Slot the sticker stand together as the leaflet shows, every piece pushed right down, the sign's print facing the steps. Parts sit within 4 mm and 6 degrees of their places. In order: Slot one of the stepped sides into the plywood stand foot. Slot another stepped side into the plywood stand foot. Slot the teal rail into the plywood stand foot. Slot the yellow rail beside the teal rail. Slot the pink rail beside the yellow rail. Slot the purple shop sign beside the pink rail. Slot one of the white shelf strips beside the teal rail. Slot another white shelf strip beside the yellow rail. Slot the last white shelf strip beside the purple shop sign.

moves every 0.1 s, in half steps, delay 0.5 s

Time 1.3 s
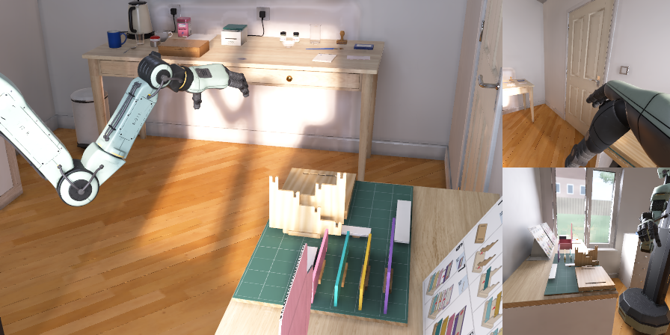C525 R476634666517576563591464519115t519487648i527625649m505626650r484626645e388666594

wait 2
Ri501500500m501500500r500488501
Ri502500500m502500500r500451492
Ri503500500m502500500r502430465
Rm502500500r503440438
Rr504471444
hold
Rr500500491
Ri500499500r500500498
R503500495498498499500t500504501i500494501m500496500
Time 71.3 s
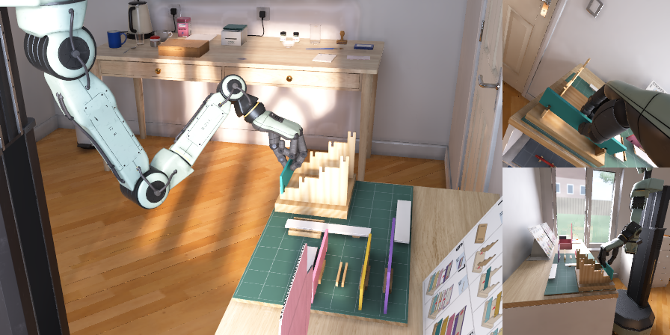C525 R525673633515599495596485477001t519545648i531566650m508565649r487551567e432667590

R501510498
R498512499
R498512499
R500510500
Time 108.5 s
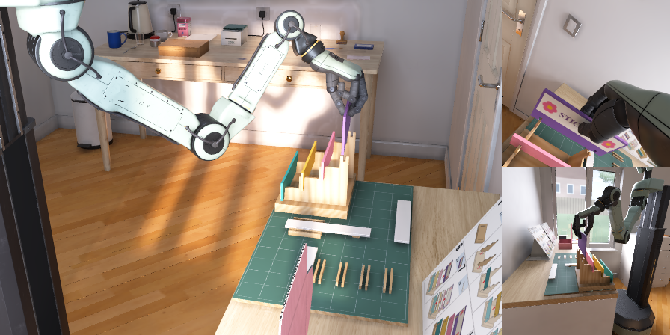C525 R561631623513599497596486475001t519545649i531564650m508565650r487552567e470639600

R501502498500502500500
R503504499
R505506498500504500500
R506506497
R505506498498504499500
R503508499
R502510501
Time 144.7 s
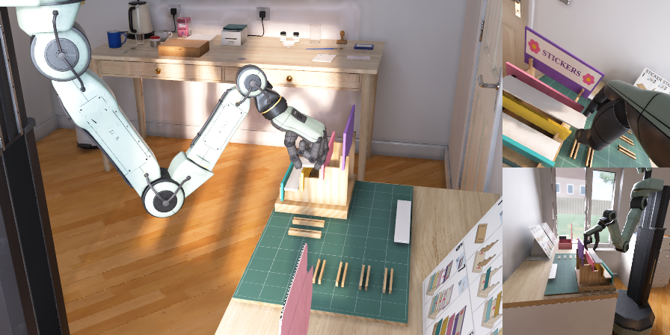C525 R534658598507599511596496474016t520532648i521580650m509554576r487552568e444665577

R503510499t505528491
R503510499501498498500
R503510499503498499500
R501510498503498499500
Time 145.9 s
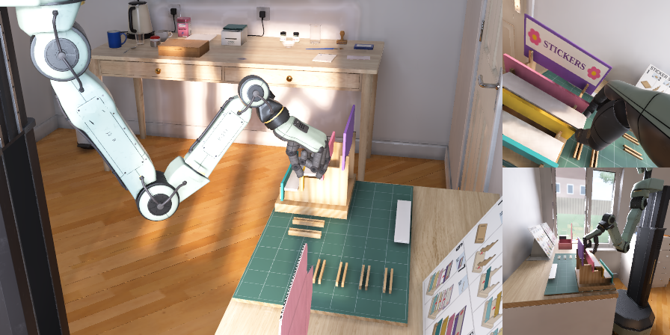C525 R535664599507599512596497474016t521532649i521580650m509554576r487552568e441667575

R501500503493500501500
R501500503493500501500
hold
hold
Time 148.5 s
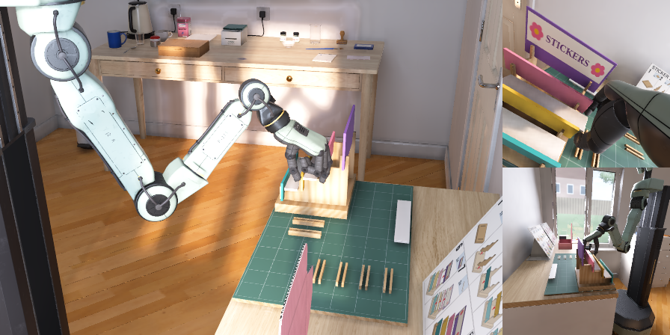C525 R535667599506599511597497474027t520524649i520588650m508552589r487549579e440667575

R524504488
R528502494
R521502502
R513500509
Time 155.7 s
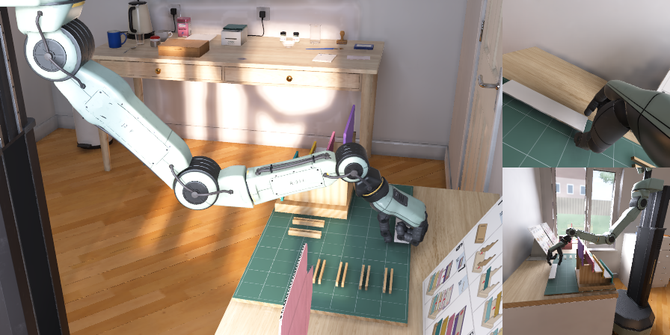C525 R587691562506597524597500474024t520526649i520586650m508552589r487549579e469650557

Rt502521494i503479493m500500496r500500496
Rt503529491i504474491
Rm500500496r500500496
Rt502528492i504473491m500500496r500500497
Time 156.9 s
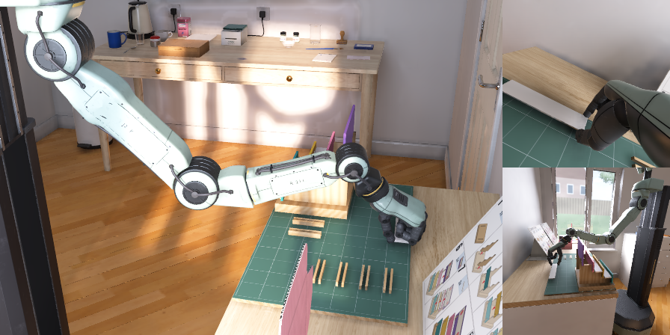C525 R587691562506597524597500474015t519531648i520579650m508552581r487549572e469650557

R497470492513500498500m500501499r500501499
R496466482515500497500
R493464467514500496500
R487468452510500498500
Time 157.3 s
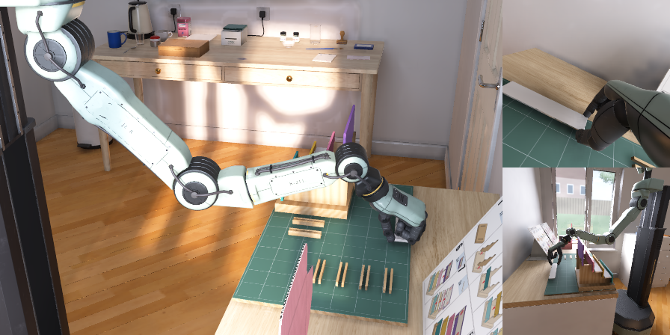C525 R588690562507597525597500474016t519531648i520579650m508553577r487550569e469650557

R483474439507500499500
R481480424
R480480422
R478478425498500499500
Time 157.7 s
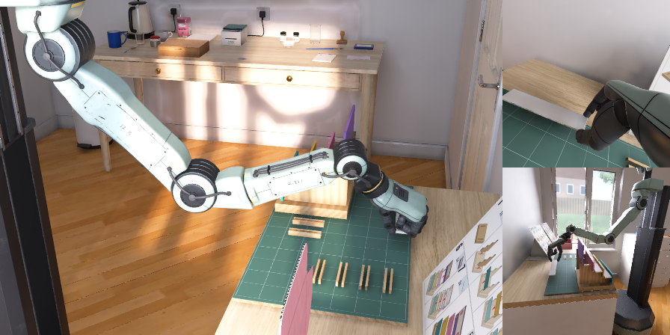C525 R587683559509594534597500474016t519531648i520579650m508554576r487552568e468650555

R479468437495500497500
R477454454490500497500
R476440476485502494500
R473432495480504492500
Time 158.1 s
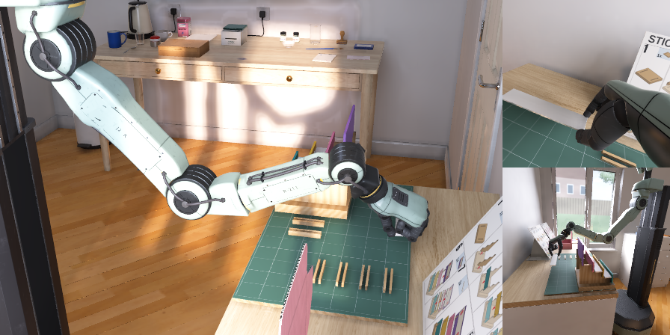C525 R583677545510592537597500474016t519531648i520579650m508554576r487552568e467651548

R466436509476502490500
R459450517473502488500
R450470521473504488500
R440486523474504489500t504527491
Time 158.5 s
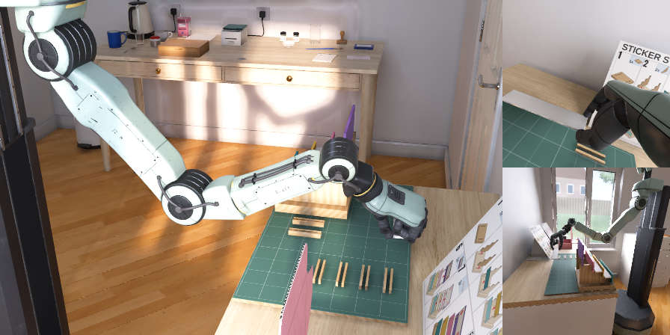C525 R578669532513594532596496474016t519531648i520579650m508554576r487552568e465651542

R431492524480502492500
R423490525487502495500
R423482523497500501500
R426474520508498506500
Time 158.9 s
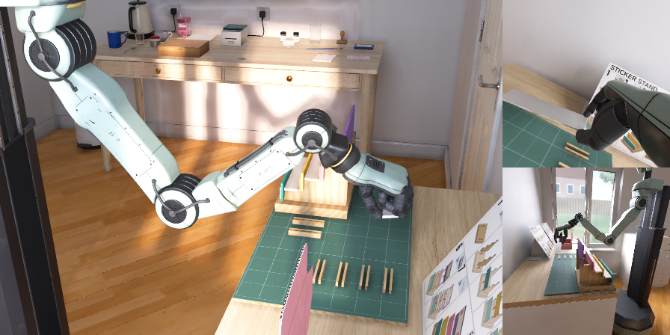C525 R570656533522597513595482473016t519531648i520579650m508554576r487552568e460655546

R434468517519496512500
R441464514526496516500
R451464512530496516500
R460470511532494517500
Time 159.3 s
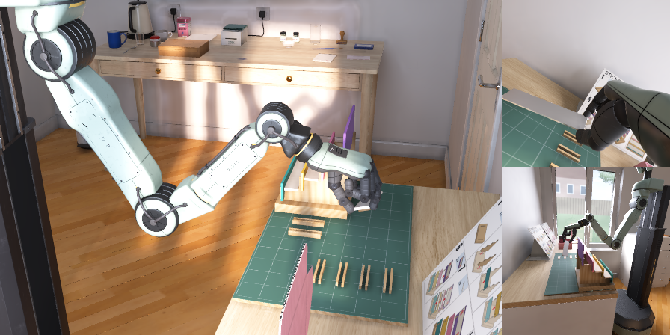C525 R557654537529596500593473474016t519532648i520580650m508554576r487552568e448664553

R472476519530494516500
R485484533523496512500
R499492554516498508500
R509498573511498506500
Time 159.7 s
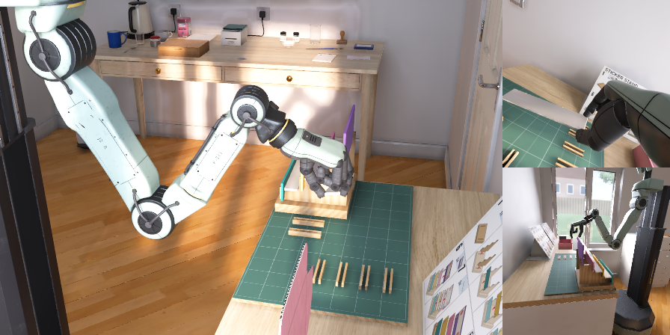C525 R540647542521597515595483473016t520532648i520580650m508554576r487552568e446665551

R517504584
R523506589
R524506592
R522506591
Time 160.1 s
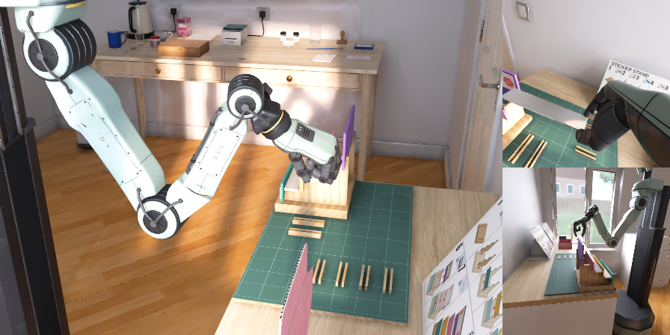C525 R535642548512593533597497474016t520532648i520580650m508554576r487552568e450662547

R521508588
R521510585
R518512573
R516512556
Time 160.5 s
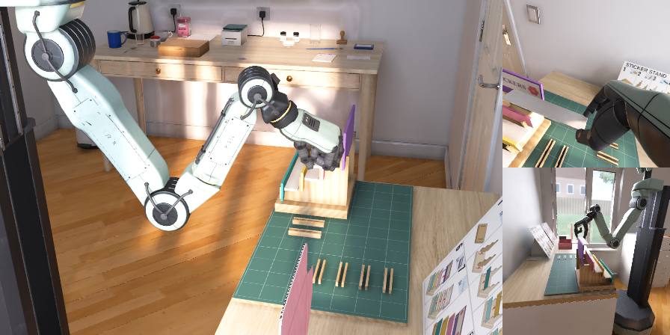C525 R539643567510593536597500475016t520532648i520580650m508554576r487552568e453661555

R510512537
R504510518
R499508506502500501500
R500504500
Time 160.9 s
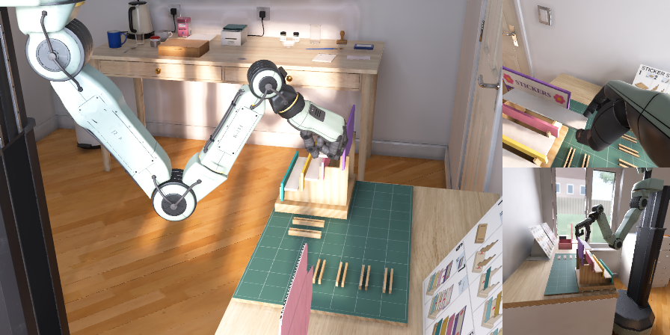C525 R544645587510593536597500475016t520532648i520580650m508554576r487552568e454661565

hold
hold
hold
hold
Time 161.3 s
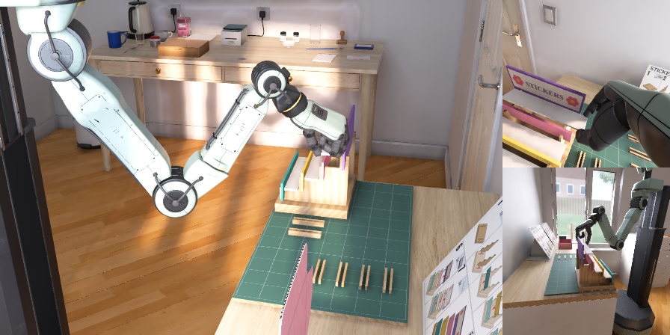C525 R546648594510593536597500475016t520532648i520580650m508554576r487552568e454661569

R499500502498500499500
R503500504495500497500
R503502506493500496500
R505502507492500498500
R505504507492502498500
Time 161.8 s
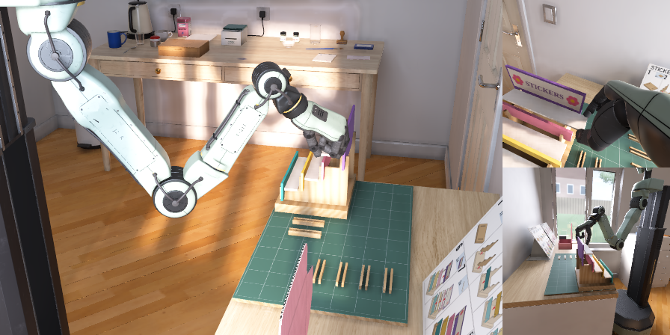C525 R546648594509593537597500475016t520532648i520580650m508554576r487552568e453661569

R503506506495504497500
R501508503496504498500
R499508502
R502510501500502500500
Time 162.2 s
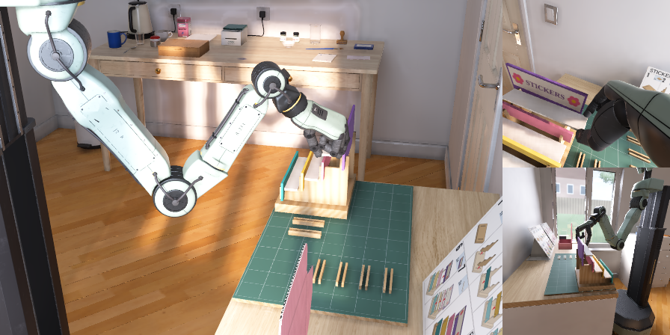C525 R546648594511594533597498475016t520532648i520580650m508554576r487552568e453661570

R502510501
R502510501
R501510498500498500500
R501510498501498498500
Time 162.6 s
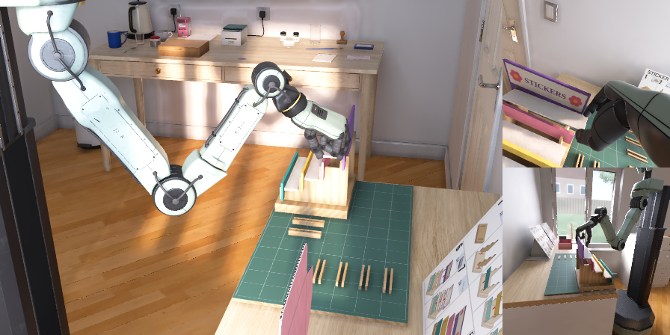C525 R547650595513595529596495473016t520532648i520580650m508554576r487552568e452662572

R503510499503498499500
R503510499503498499500
R501510498503498499500
R501510498505500498500
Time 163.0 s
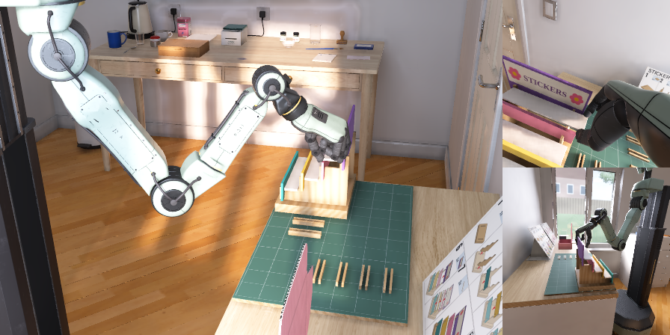C525 R547652595513595529596496472016t520532648i520580650m508554576r487552568e451662572

R501510498
R498510499503500499500
R500508500503500499500
R501508503
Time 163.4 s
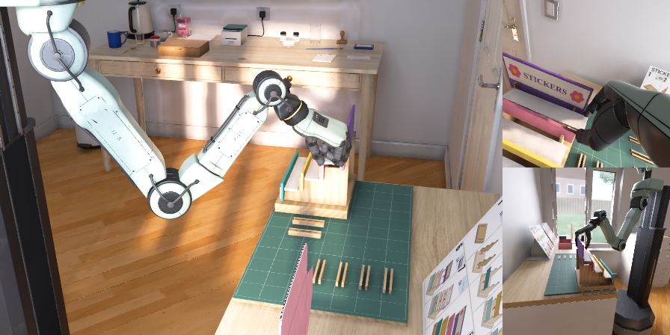C525 R548655595513594530596495474016t520532648i520580650m508554576r487552568e450663571

R500506504498500499500
R498504504495500502500
R499500502492500503500
hold
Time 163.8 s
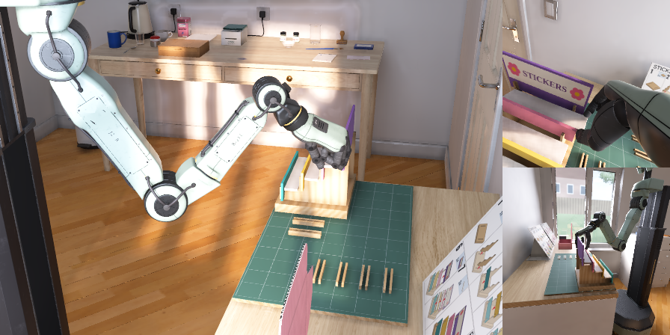C525 R548657595513593533596495474016t520532648i520580650m508554576r487552568e448664570

R502500501497500501500
hold
hold
Rt502520495i503478494
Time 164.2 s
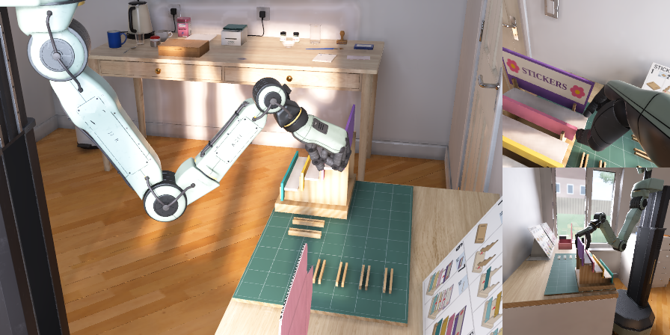C525 R548658596513594531596495474016t520532648i520580650m508554576r487552568e447665570

Rt501507499i501493499
Rt500499500i500501500
hold
hold
Rt500499500i500500499
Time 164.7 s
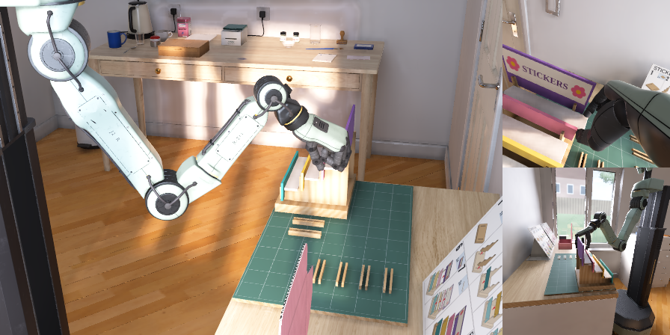C525 R548658596512595528596495474016t520532648i520580650m508554576r487552568e448664571

Rt500497500i499502500
Rt500493500i499507500m500499504r500499503
Rm500498508r500499506
Rt500496500i500503499m500498509r500499506
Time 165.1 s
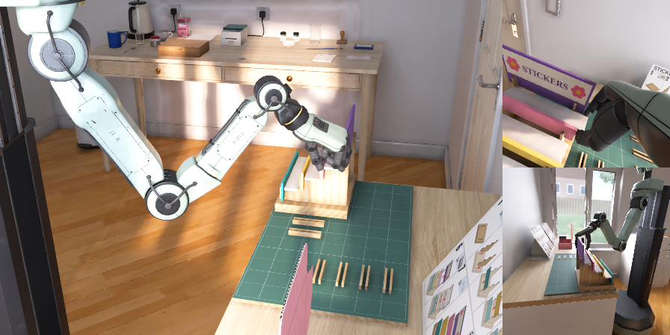C525 R548658596512595529596495474019t519530648i520582650m508554576r487552568e448664571

Rt500500501m500499508r500499507
Rt500501500i500499500m500500506r500499506
Rm500500503r500498505
Rm500501502
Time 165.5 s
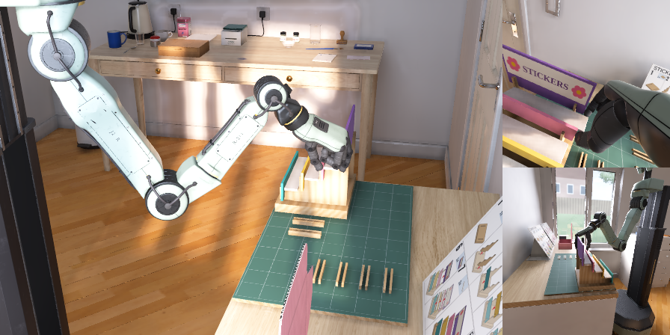C525 R548658596512595529596495474025t519526648i519586650m508553578r487551569e448664571

R499500497502500501500
R500502491508498502500
R501506485512498502500m500500501
R507508479512500502500
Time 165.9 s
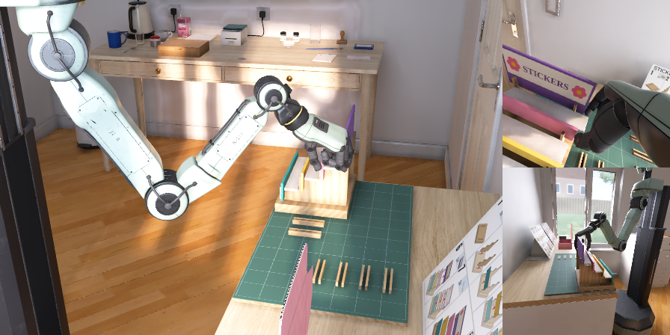C525 R548658596512595529596495474027t519524649i519588650m508552588r487549578e448664571

R513506475511500501500
R521504482506500501500
R526502489
R525502500
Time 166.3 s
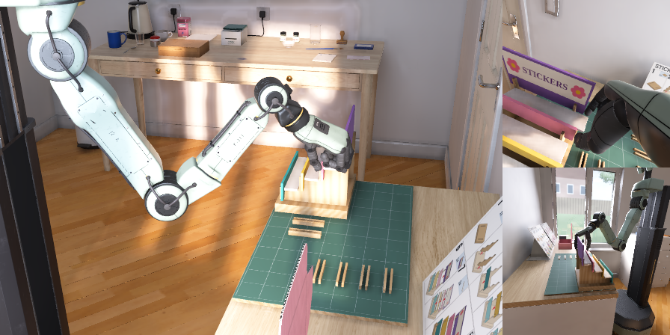C525 R548658595511594532597497475027t519524648i519588650m508552589r487548579e448664570

R517502507
R510500512501500498500
R506498514
R503500515
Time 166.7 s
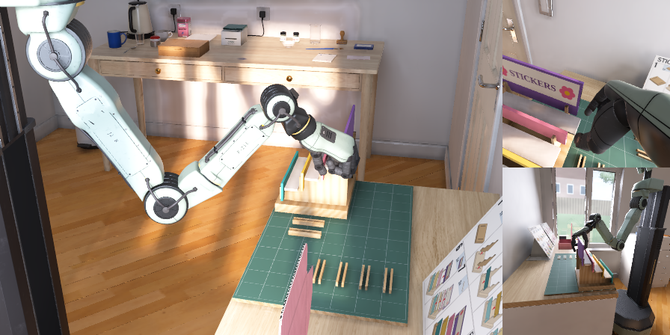C525 R551660591510592538597500475027t519524648i519588650m508552589r487548579e449664567

R502500513
R503500508
R502500505
R501500503
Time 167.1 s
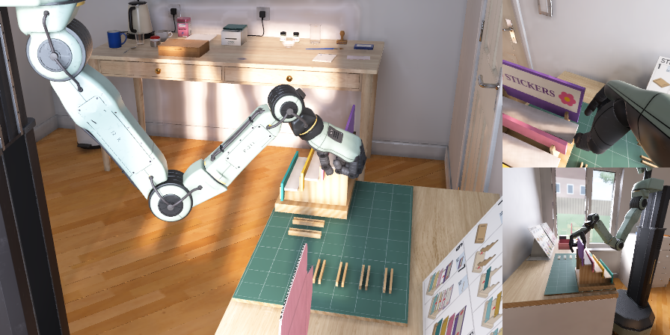C525 R555660592510592539597500475027t519524648i519588650m508552589r487548579e451663567

hold
hold
R497498496t500497500i500503500
R496496491t500493500i500507500
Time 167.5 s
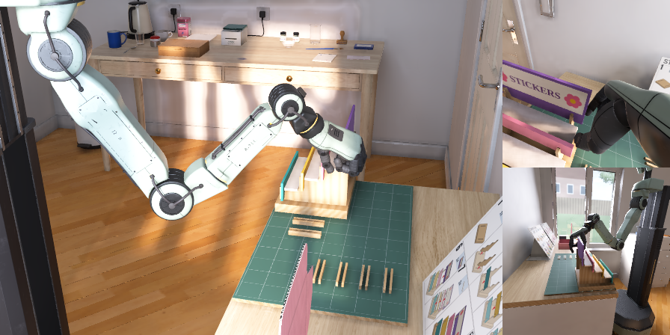C525 R556660595511592539597499475027t519524648i519588650m508552589r487548579e452662568

R492490480t500493500i500507500
R488484471
R481472463497500496500
R473462456494498490500
R465454450488496485500
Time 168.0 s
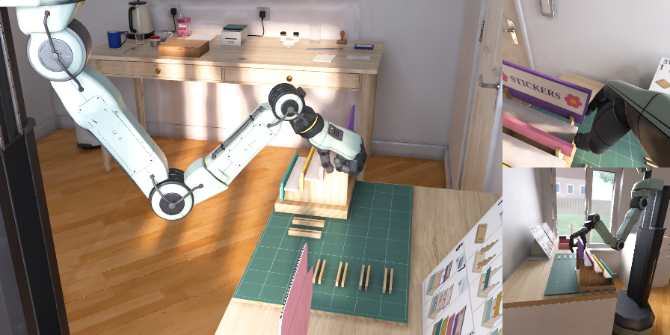C525 R555660594511592539597499475029t519523648i519589650m508552589r487548579e452662568

R457450448483496480500
R455450449479494475500
R454452451477494474500
R458456455478494477500
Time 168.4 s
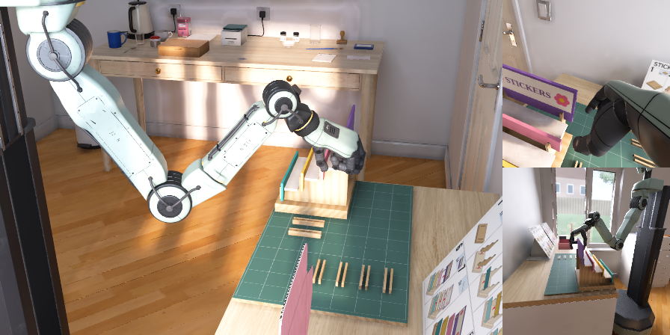C525 R552655587513592537597496475037t519517648i519595650m508552590r487548579e451663566

R465464463481496481500
R476476474487496486500
R484486483491498491500
R493494492
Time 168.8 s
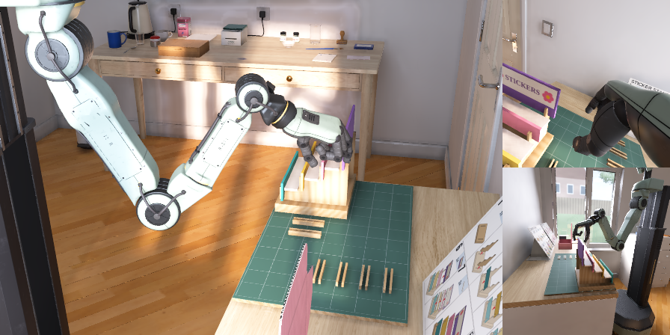C525 R543644575528593526595477480037t519517648i519595650m508552590r487548579e445666563

hold
hold
R500500500
hold
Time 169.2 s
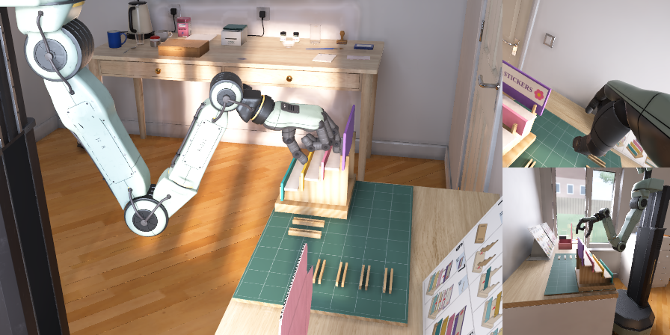C525 R537636568540590515592462487037t519517648i519595650m508552590r487548579e439669561

hold
hold
hold
hold
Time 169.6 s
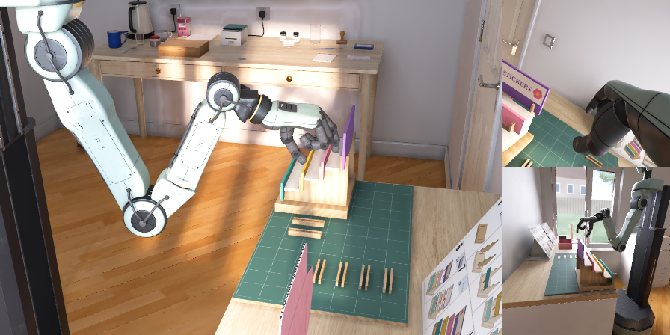C525 R536636567541590514591461487037t519517648i519595650m508552590r487548579e438669560

hold
hold
hold
hold
